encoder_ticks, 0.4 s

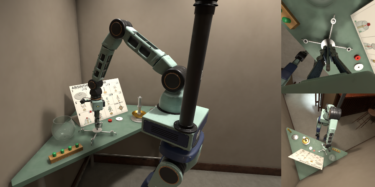R joints -3 52 3 105 -6 23 -46, 504 48 74, 1 0 -100, 84 -54 0, 8. Torso joints 411. Base. Camera -226 706 658, 50 -80 -35, -84 -54 5
2010,2638,2083,3241,1980,2311,1520,8,411,0,0,2048

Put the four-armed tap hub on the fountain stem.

2012,2619,2084,3249,1980,2321,1520,0,411,0,0,2048
